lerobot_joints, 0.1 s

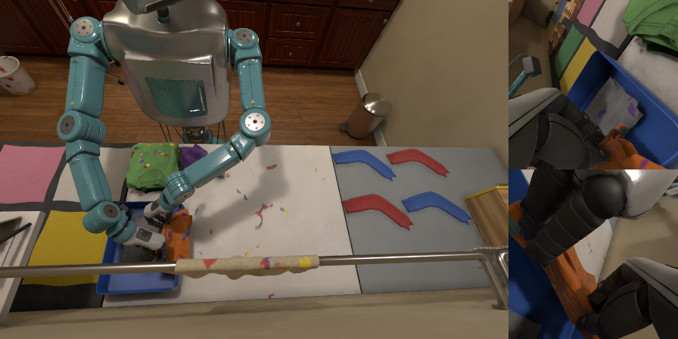R joints 78 5 -68 35 94 -45 -82, 697 -28 96, 47 3 -88, 6 100 6, 0, tips 16 36 125, 21 51 126, 6 51 127. L joints 89 12 -98 70 87 -41 -32, 583 -27 92, 28 9 -95, -11 99 6, 1, tips 14 -34 125, 21 -50 125, 4 -51 126. Torso joints 300. Base. Camera 781 212 905, -45 9 -89, 3 100 9
{"right_j1.pos": 77.7, "right_j2.pos": 5.4, "right_j3.pos": -68.1, "right_j4.pos": 35.2, "right_j5.pos": 93.8, "right_j6.pos": -44.8, "right_j7.pos": -82.2, "right_grip.pos": 0, "right_thumb_x.pos": 15.9, "right_thumb_y.pos": 36.2, "right_thumb_z.pos": 124.8, "right_index_x.pos": 21.3, "right_index_y.pos": 51.0, "right_index_z.pos": 125.6, "right_middle_x.pos": 5.8, "right_middle_y.pos": 50.7, "right_middle_z.pos": 126.9, "left_j1.pos": 88.7, "left_j2.pos": 12.3, "left_j3.pos": -97.7, "left_j4.pos": 69.7, "left_j5.pos": 86.8, "left_j6.pos": -41.2, "left_j7.pos": -32.0, "left_grip.pos": 1, "left_thumb_x.pos": 14.2, "left_thumb_y.pos": -34.0, "left_thumb_z.pos": 124.6, "left_index_x.pos": 21.2, "left_index_y.pos": -49.6, "left_index_z.pos": 125.4, "left_middle_x.pos": 4.4, "left_middle_y.pos": -51.0, "left_middle_z.pos": 125.6, "t1.pos": 300.2, "forward.pos": 0.0, "left.pos": 0.0, "turn_left.pos": 0.0}

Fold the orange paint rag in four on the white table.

{"right_j1.pos": 76.0, "right_j2.pos": 6.6, "right_j3.pos": -66.3, "right_j4.pos": 34.8, "right_j5.pos": 95.3, "right_j6.pos": -44.7, "right_j7.pos": -86.5, "right_grip.pos": 0, "right_thumb_x.pos": 19.3, "right_thumb_y.pos": 73.5, "right_thumb_z.pos": 106.2, "right_index_x.pos": 18.8, "right_index_y.pos": 28.2, "right_index_z.pos": 113.4, "right_middle_x.pos": 4.8, "right_middle_y.pos": 35.2, "right_middle_z.pos": 117.9, "left_j1.pos": 87.8, "left_j2.pos": 9.2, "left_j3.pos": -98.3, "left_j4.pos": 66.7, "left_j5.pos": 85.7, "left_j6.pos": -41.2, "left_j7.pos": -31.4, "left_grip.pos": 0, "left_thumb_x.pos": 19.3, "left_thumb_y.pos": -70.9, "left_thumb_z.pos": 107.0, "left_index_x.pos": 18.2, "left_index_y.pos": -26.0, "left_index_z.pos": 112.5, "left_middle_x.pos": 5.2, "left_middle_y.pos": -38.5, "left_middle_z.pos": 118.6, "t1.pos": 300.2, "forward.pos": 0.0, "left.pos": 0.0, "turn_left.pos": 0.0}
